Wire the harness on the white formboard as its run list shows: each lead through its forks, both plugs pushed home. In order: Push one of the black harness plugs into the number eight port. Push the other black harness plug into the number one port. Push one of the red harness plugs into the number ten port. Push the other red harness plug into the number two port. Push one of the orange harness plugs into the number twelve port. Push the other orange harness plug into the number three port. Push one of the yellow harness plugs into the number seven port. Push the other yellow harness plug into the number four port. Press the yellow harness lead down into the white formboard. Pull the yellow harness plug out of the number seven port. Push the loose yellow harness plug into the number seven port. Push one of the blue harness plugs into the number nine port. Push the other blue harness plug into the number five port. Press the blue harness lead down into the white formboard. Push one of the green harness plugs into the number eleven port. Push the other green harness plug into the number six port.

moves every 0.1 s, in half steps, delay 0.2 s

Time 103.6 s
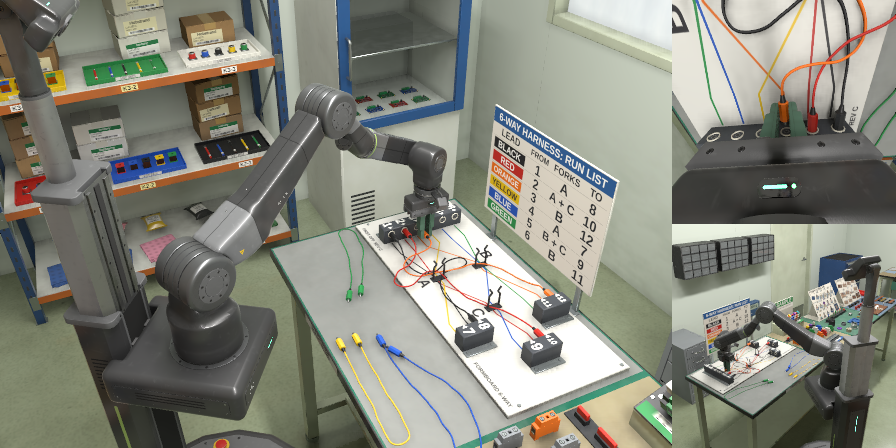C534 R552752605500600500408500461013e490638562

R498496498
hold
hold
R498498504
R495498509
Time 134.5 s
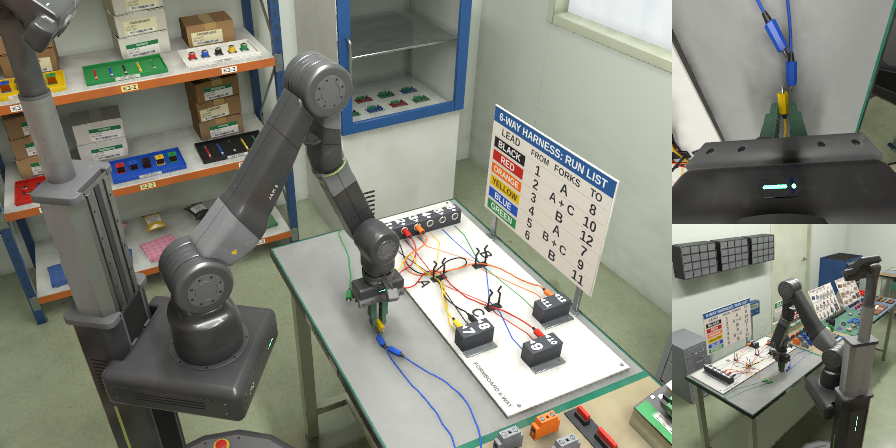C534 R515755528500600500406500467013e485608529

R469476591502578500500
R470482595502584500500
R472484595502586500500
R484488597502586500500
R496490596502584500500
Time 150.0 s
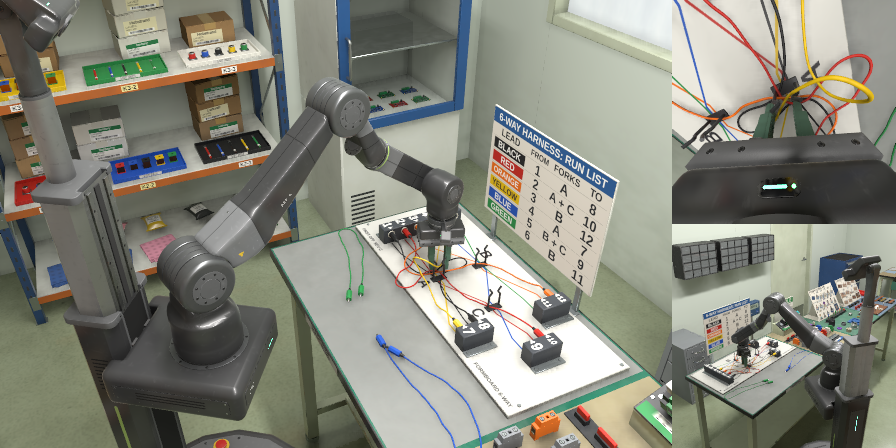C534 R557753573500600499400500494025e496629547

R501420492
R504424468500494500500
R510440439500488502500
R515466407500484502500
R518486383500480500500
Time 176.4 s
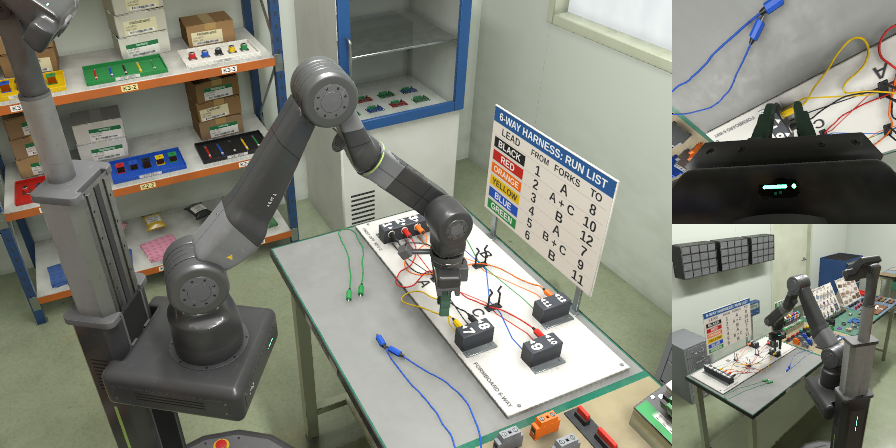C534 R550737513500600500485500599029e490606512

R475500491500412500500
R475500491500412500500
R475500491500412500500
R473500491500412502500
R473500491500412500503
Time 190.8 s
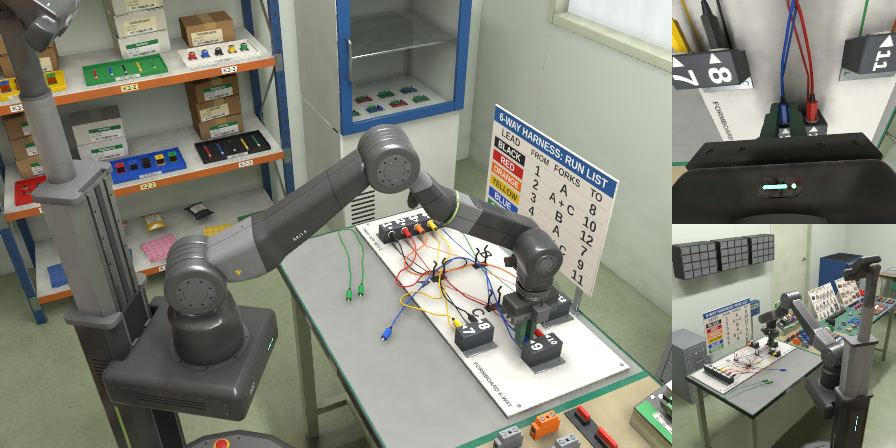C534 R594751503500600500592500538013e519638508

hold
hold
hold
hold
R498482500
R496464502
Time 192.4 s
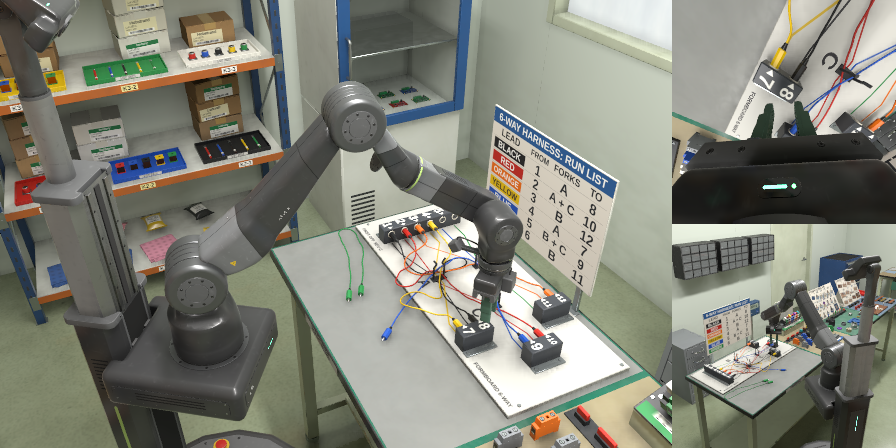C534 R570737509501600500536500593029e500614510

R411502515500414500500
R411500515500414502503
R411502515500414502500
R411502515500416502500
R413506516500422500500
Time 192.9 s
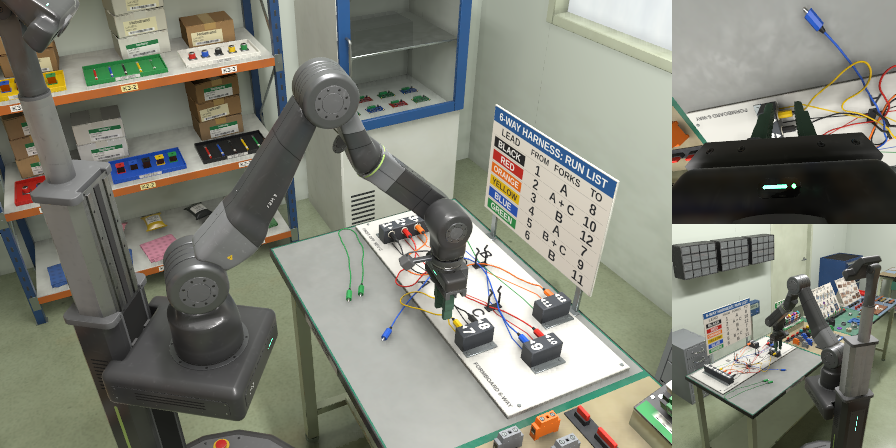C534 R546738513500600500457500591029e488605513

R416514514502430500500
R426530513500450502500
R438542511500472502500
R457542509500488500500
R473530503
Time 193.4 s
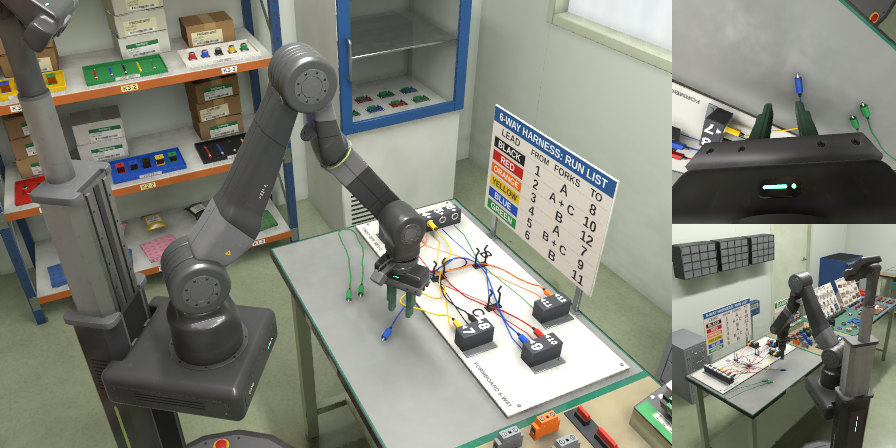C534 R525743517500600500413500550032e483603518

R486514500
hold
hold
hold
hold
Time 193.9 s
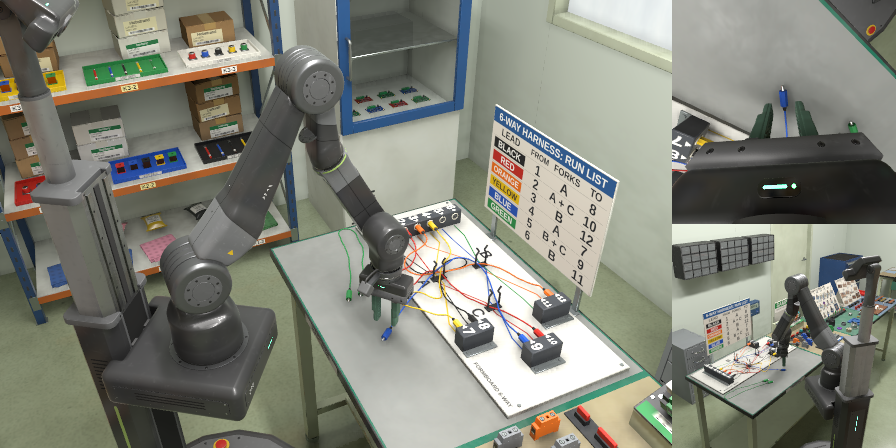C534 R520749518500600500412500548032e485604520

R500512502500498500500
R502526504
R502542504502498500500
R502548502
R502540502
R500526500
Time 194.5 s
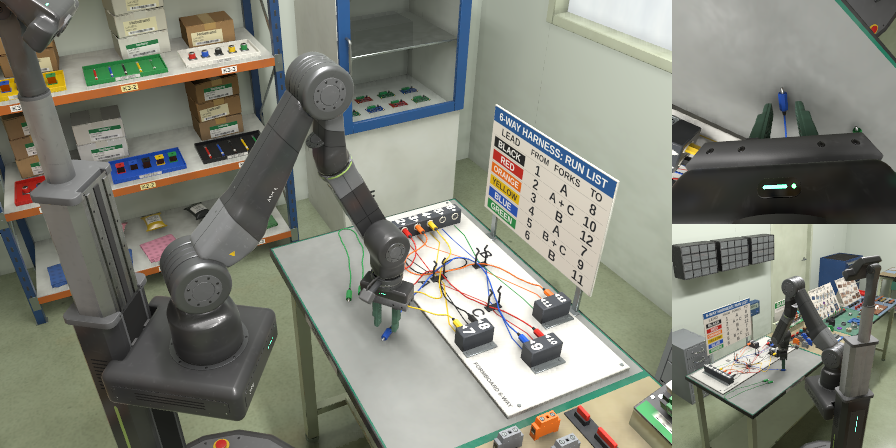C534 R521757519500600500411499546032e491610523

R498512500
hold
hold
R496498498500500500468
hold
R498500498
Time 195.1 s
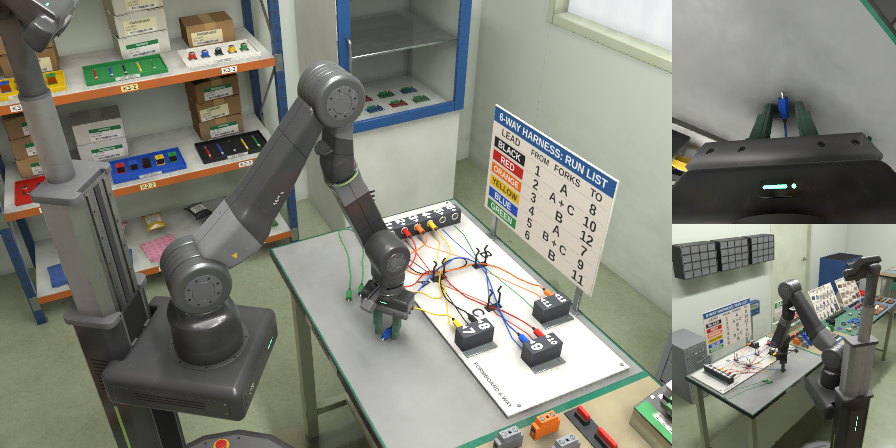C534 R521761520500600500411500546032e494613525

hold
hold
hold
hold
hold
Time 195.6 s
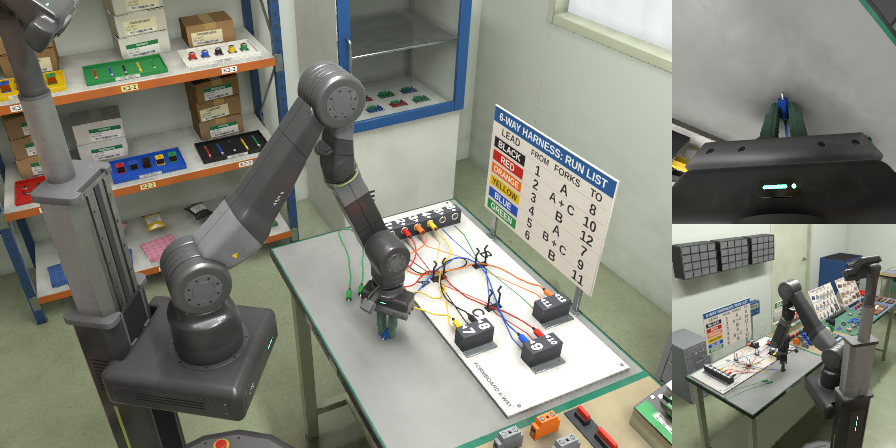C534 R521761519500600500411499546013e494613525

R495490507500504500500
R489482521500510500500
R474476545500524500500
R461474568500540500500
R457474585500550500500
R462474596500556500500
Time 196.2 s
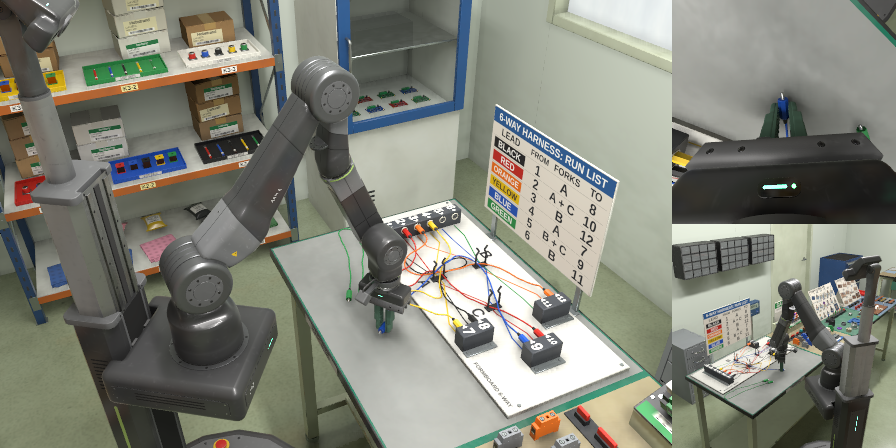C534 R517757526500600500418500558013e487610530

R469470603502560500500
R477466604502560500500
R489468605502560500500
R501474605502560500500
R513484606502560500500
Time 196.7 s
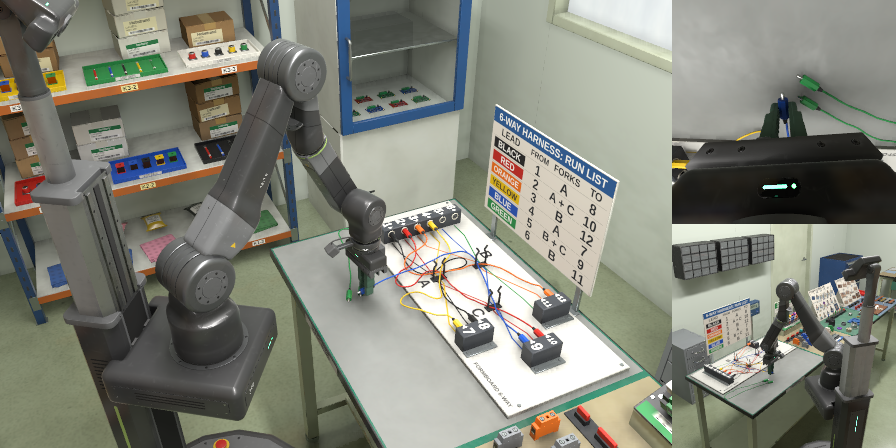C534 R509749553500600500459500591013e472606541

R523490608500560500500
R536494603500560500500
R549496595502560500500
R567498581502560498500
R580498570502558498500
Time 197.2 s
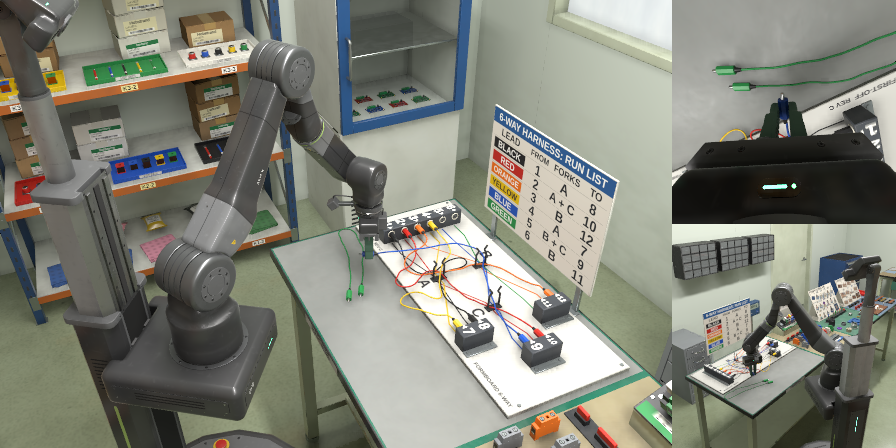C534 R515746582500600499514501599013e472613552

R591498562502558500500
R596498554500560500500
R599498546500560498500
R602498541500558498500
R602496537502556498500
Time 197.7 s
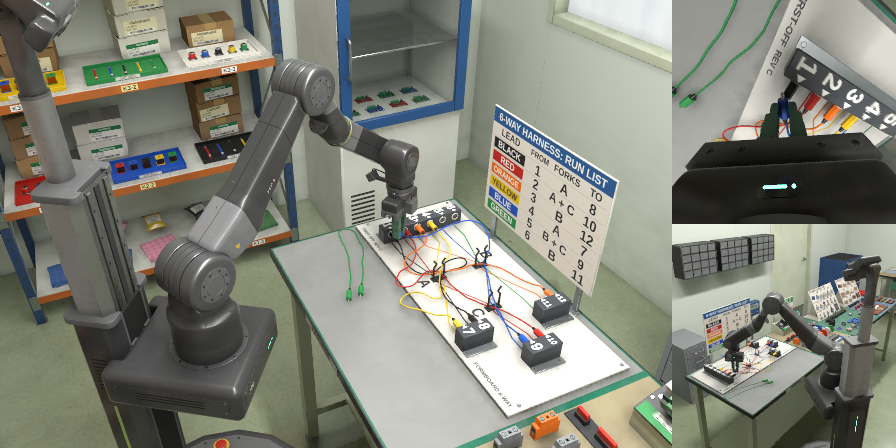C534 R539746600499600499564501577013e483628559

R601498534502552498500
R589502533500538498500
R571508529500524498500
R546518522500512498500
R525524513
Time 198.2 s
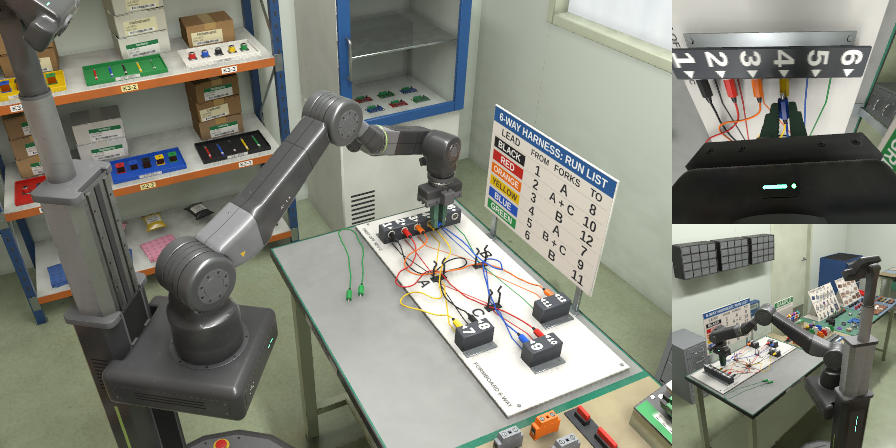C534 R565746610500600499591500542013e496650563

R509522505
R500516500
R498508500
hold
hold
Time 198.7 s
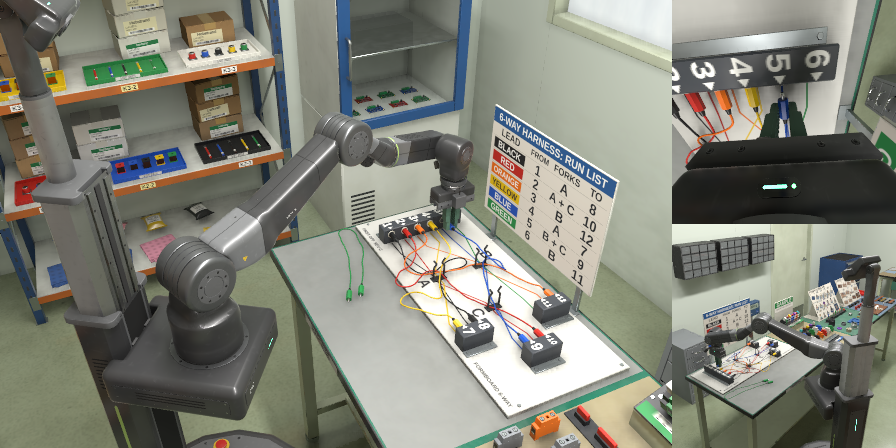C534 R570752612500600500592500538013e498657565

hold
R496496503
R493496509502500500500
R490496513
R490496515
R488498517
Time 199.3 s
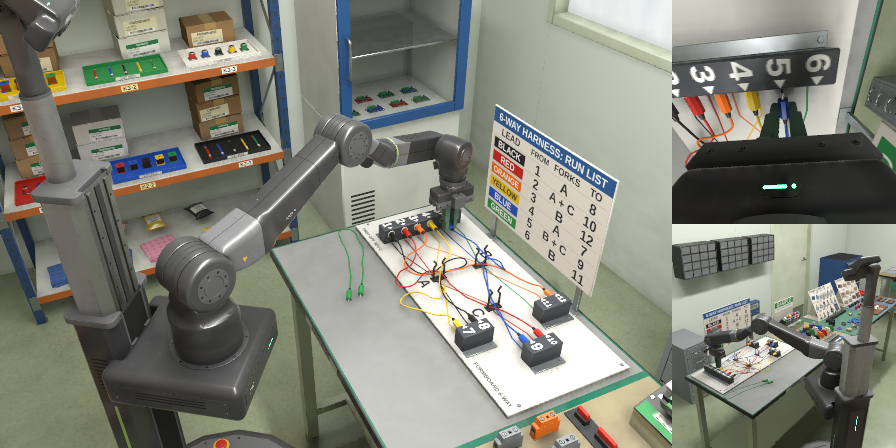C534 R569752614500600500592500539013e498658566

R488498517
R490498519
R490498519
R490498517
hold
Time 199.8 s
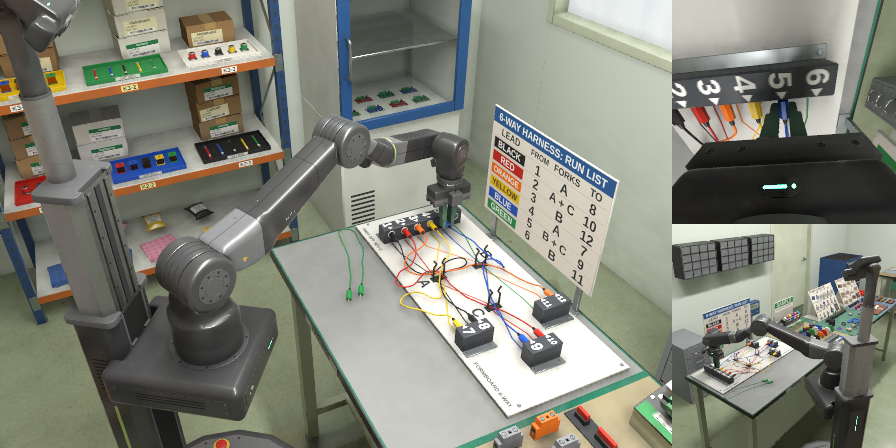C534 R568752617500600499592500538013e497660567

hold
hold
R496498502
R498498496
R498498496
hold
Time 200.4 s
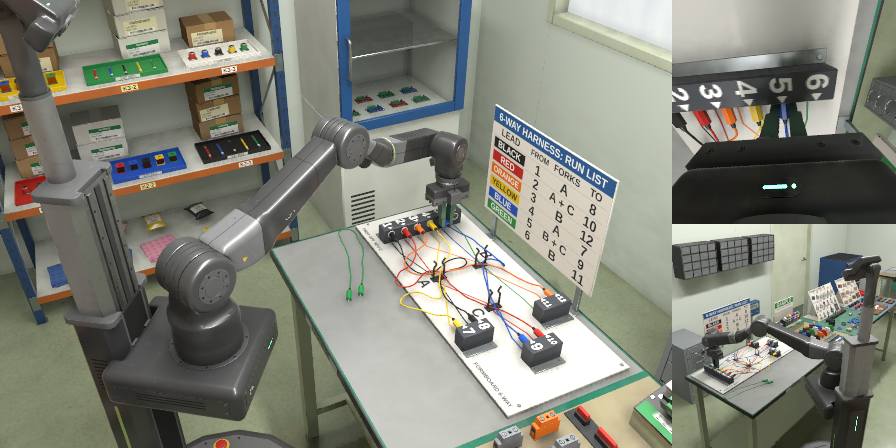C534 R568752617501600499592500538013e497659568

hold
R496498498500498500513
hold
hold
hold
hold
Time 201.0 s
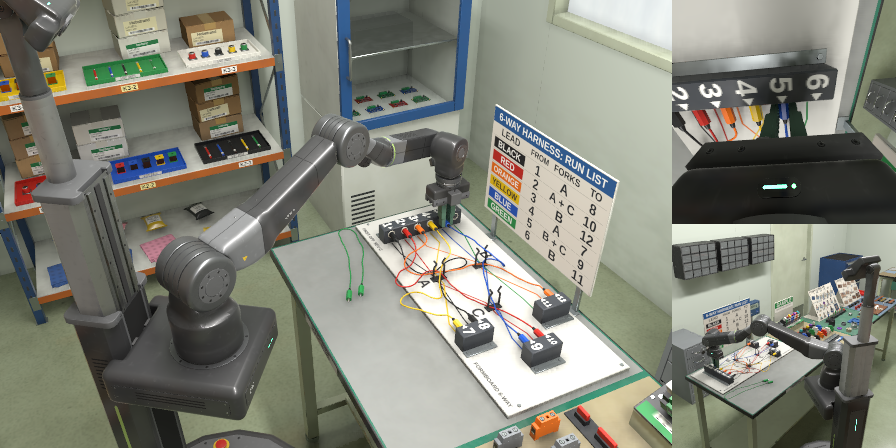C534 R568752617500600500592500539026e497659567

hold
hold
hold
R498482498
R500462496
R503438488
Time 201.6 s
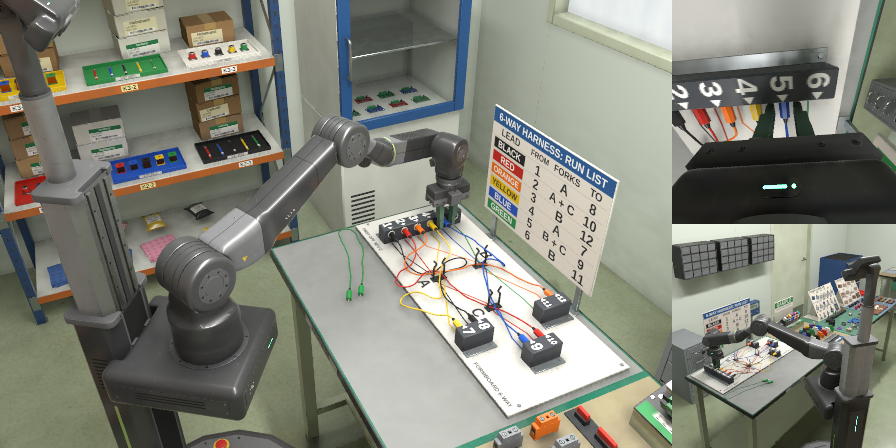C534 R568751617500600500592500539026e497658567

R507426477
R518432452
R531452427
R542470406
R545482399500500502497
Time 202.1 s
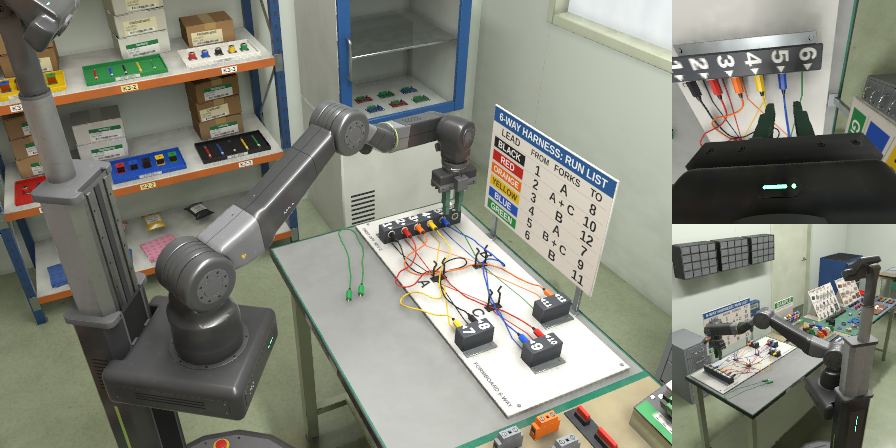C534 R572736607501600500592499539026e498647560

R544492401
R541498408500500500500
R538500416
R536500422500500498495
R527502441
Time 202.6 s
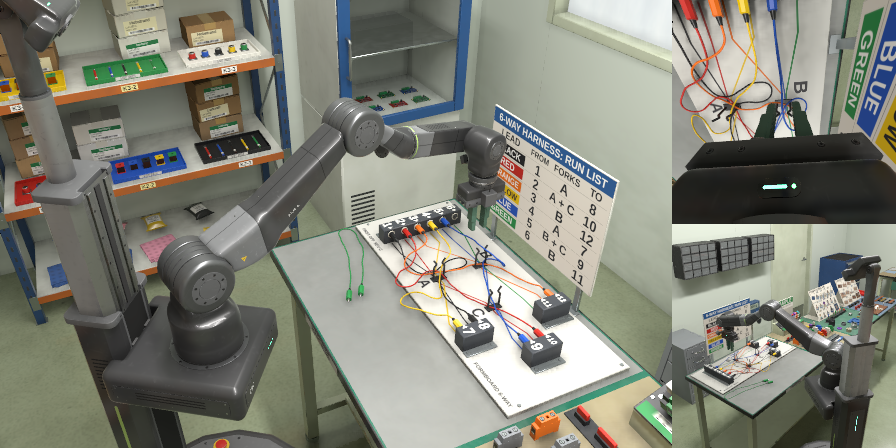C534 R585734582500600500592500539023e505642547

R517500462
R506500483
hold
hold
hold
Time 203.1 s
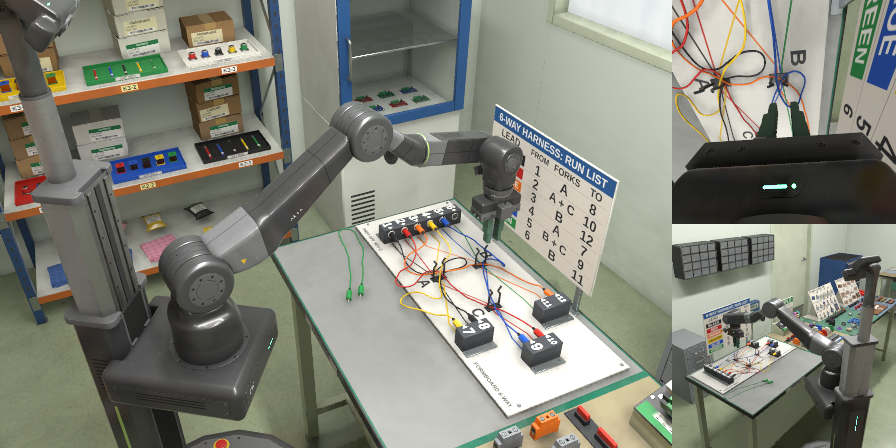C534 R589734573500600501592500539018e508642543

R497506496500494500500
R499516494500486500500
R499526492500480502500
R499532492500480500500
R499536494500488500500
R498534498
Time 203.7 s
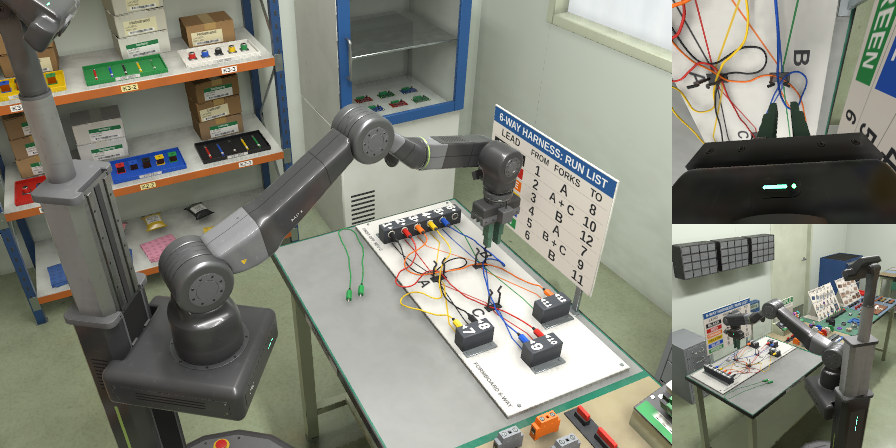C534 R589739572499600500587500549018e509644543

R498526498
R496518498
hold
R498502500
hold
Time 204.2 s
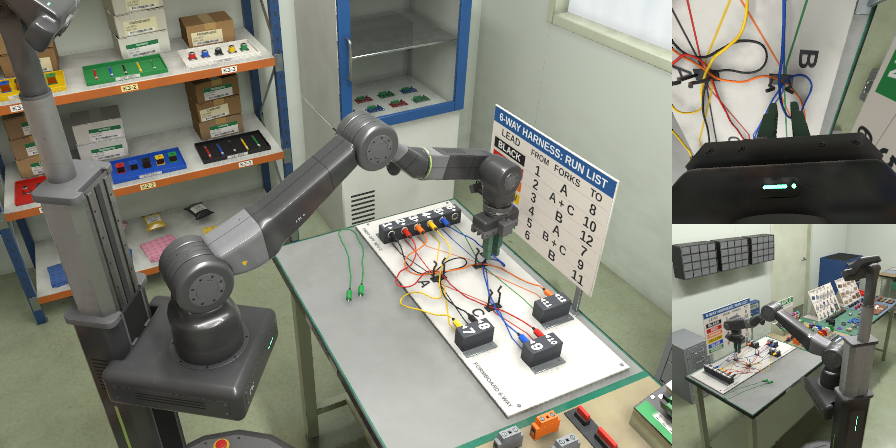C534 R589747572499600500586500552018e511647543

R498498500500500500482
hold
hold
hold
hold
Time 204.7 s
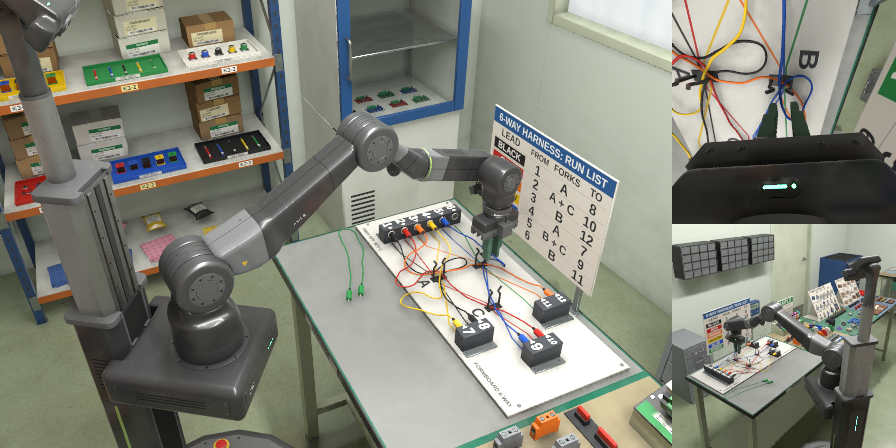C534 R589747572499600500586500552014e511648544

hold
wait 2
R496488500
R498478504
R505472511500500498500
R512474516500500496500
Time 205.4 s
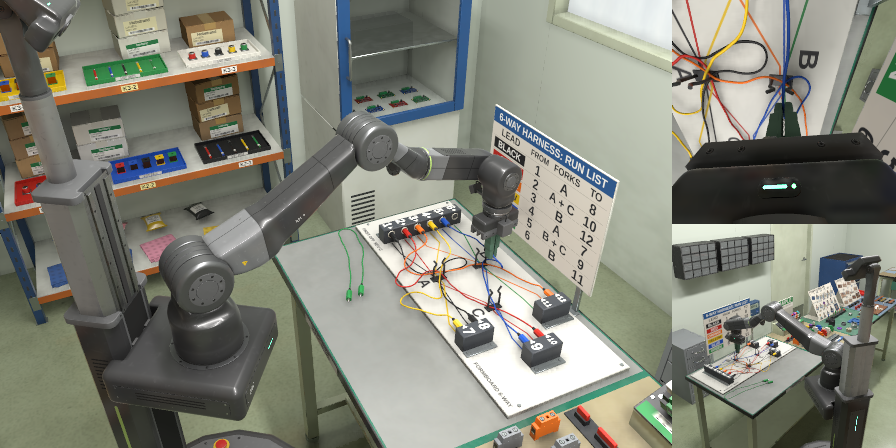C534 R589745572500600500586500552002e510647544

R524486517506500487500
R532502518511500475500
R534520516512500469500
R529534514512500469500
R521542509511500475500
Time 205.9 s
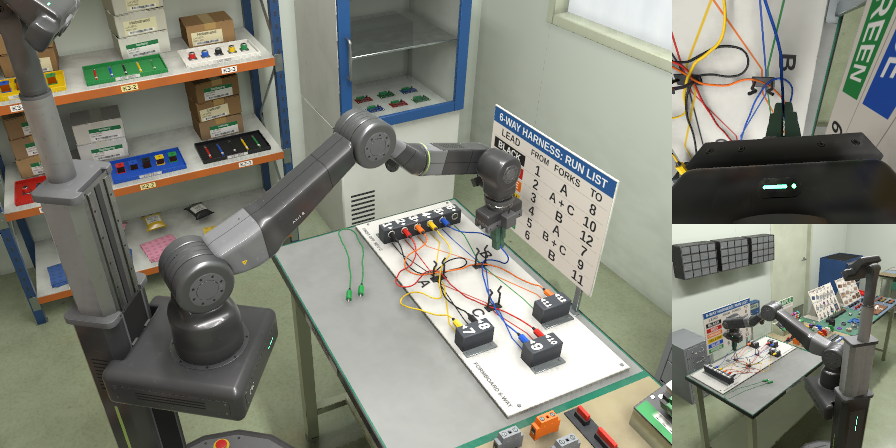C534 R596744577515599506584484551002e509646544

R514542504508498483500
R506536501503500490500
R502526498503500494500
R498512498
hold
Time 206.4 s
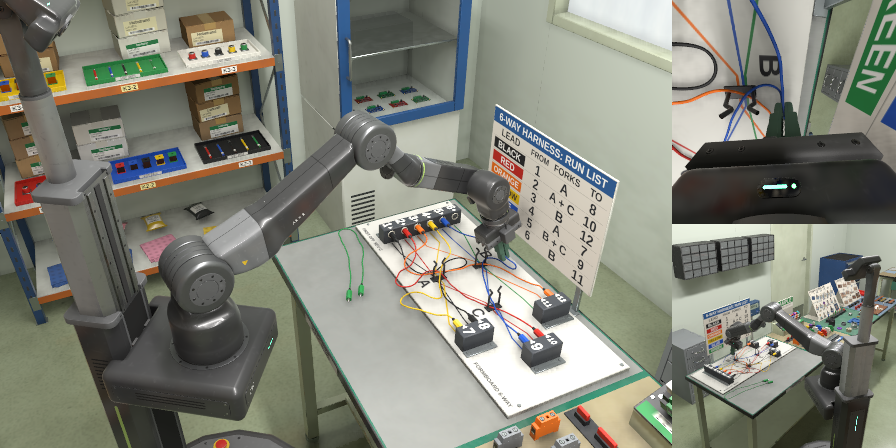C534 R600754579528595512581470550002e510648545

hold
hold
R498498500500500500518
hold
hold
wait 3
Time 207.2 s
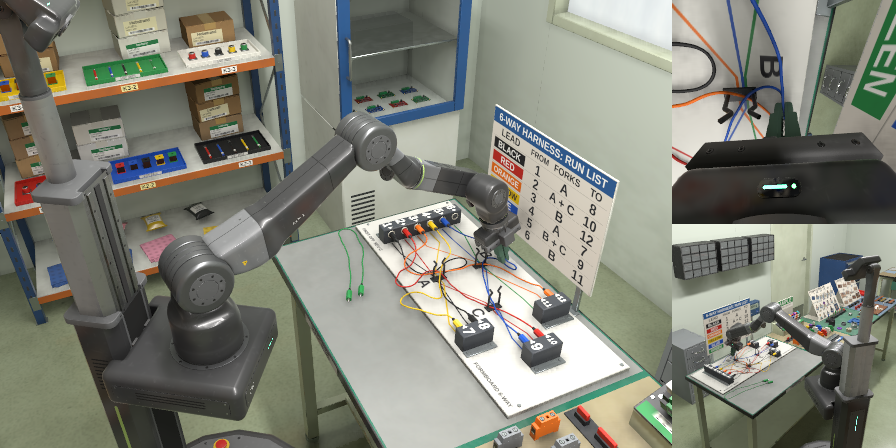C534 R600755579528595512581470550006e510648545

R498496498500500500504
R498494498
R496492498500500502509
R493488495
R491484493498500504507
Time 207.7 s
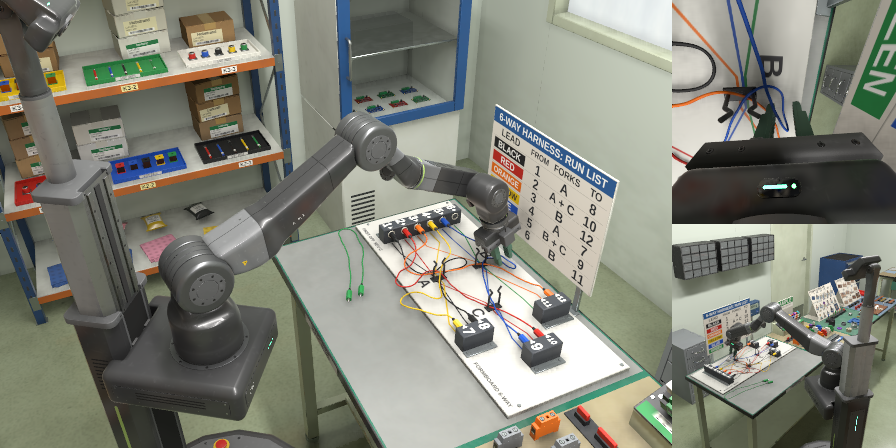C534 R600754578528595512581470550032e510648545

R491478493497500506500
R489470493497500508500
R481452490495500511500
R475438489494500515500
R469430492491500521500
